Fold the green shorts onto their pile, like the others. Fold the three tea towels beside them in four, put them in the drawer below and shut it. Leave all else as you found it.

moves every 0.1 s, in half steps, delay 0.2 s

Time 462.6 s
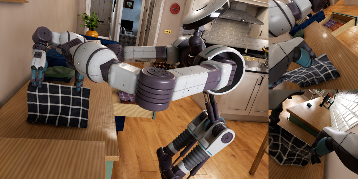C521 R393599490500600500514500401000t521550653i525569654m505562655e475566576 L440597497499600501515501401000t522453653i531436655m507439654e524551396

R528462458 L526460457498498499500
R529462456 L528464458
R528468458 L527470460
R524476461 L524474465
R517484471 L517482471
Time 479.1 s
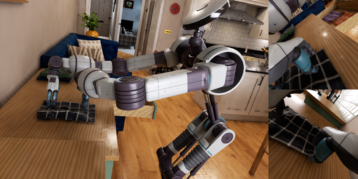C521 R393650538499600500515500401051t521522653i530593655m506594654e486595608 L440648545499600500517500401051t521478653i530407654m506406654e504570429

R498508508t500504500i500495500m500495500 L496508507t501496500i500504500m500504500
R498510508t500504500i500495500 L497508505t500496500i500504500m500504500
R496510507t500504500i500494500m500495500 L497508505t500495500i500504500m500504500
R498510508t500504500i500494500m500495500 L497508505i500504500m500504500
R497510510t500504500i500494500m500495500 L497508505t501495500i500504500m500504501
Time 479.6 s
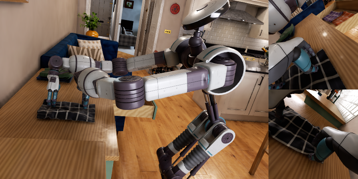C521 R393650539499600500515500401038t521529653i530588655m506586654e486594609 L440648546499600499517499401041t521475653i530414654m506413654e504570430

Rt501505500i500494500m500495500 L497508505t501494500i500504500m500504501
R496510509t501505500i500494500m500495500 L496508507i500504500m500504500
R497510510t500505500i500493500m500495500 L496510507t500494500i500504500m500505500
R497510510t500505500i500493500m500495500 L497510505t500494500i500504500m500505500
R497510510t500505500i500493499m500495500 L499508506t500498499i500504500m500505500
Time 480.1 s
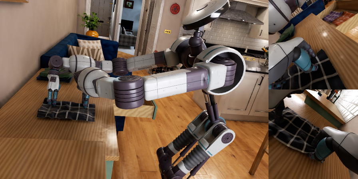C521 R393650541500600500515500401025t521535653i529581655m506578654e486594610 L440647547499600499517499401031t521471654i530420654m506419654e503570431

R496510509t500505500i500498499m500495500 L497508505i500504500m500505500
R497510510t500505500m500495500 L496508507t501500500i500504500m500505500
R497510510t500505500m500495500 L497508505i500504500m500505500
R498510508t500505500m500495500 L497508505i500504500m500504500
R496510507t500505500m500495500 L497510505i500504500m500505500
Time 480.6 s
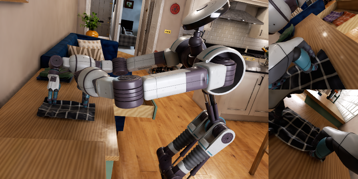C521 R393650542500600500515500401011t522542653i529576654m506571654e486594610 L439648549500600499517499401024t521471653i530426654m506427654e502570432

Rt500505500m500495500 Li500505500m500505500
Rt499506500m500494500 L499508502i500505500m500505500
R498510504t499506499m500494499 Li500505500m500505500
Rt499507499 Li500506500m500505500
Rm500499499 L498510499i500506499m500505499
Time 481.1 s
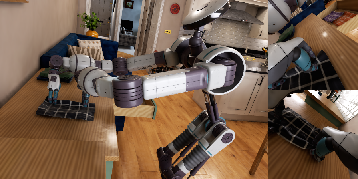C521 R393650543499600501515501401003t522547654i529576654m506565655e486594611 L439647550499600499517499401019t521473654i530432655m506434655e502571433

Rt501517494i500492497m501495497 L498510499t501487498i500506498m500502499
Rt503530487i500483494m501489495 Lt502473494i499513494m500506497
Rt504538481i500478491m502486493 Lt504462488i499519491m501510495
Lt505464486i499520490m501511494
Lt504466487i499521490m501511494
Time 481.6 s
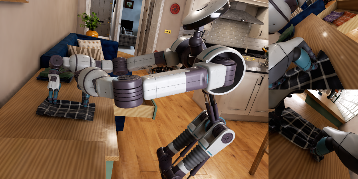C521 R393650543499600501515501401000t523552653i530572653m505563654e486594611 L439648549499600499517499401001t521461652i529441653m506439654e502571433

Li499522490m501510495
R499508502i498481492 L500506500t504466486i498523489
R500504500m498486493 L501504498t505465486m500510495
R500498500 L499498497
R499490497 L500490496
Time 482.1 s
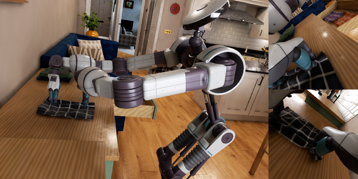C521 R393650543499600500515501401000t525552653i530572653m509564655e486594611 L439647550499600499517499401000t521460652i530442654m510441653e502571433

R500482496 L501484494t504464485
R501474494 L501476494
R503472495 L501472494501500498500
R501472494 L499472493
R501476494 L499474493
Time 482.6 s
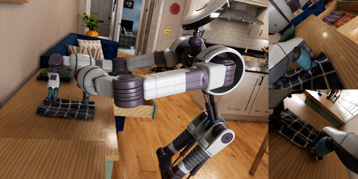C521 R393645542499600501515501401000t524553653i529572653m504561654e486593611 L439642548500600500516500401000t521459652i530442654m510441653e503569431

R501474494498500499500 L501474494e503482490
R501474494 L501474494e502482492
R503476495 L501476494e502486492
R503482495501500498500 L500482496503500499500e502492492
R500486496 L500486496
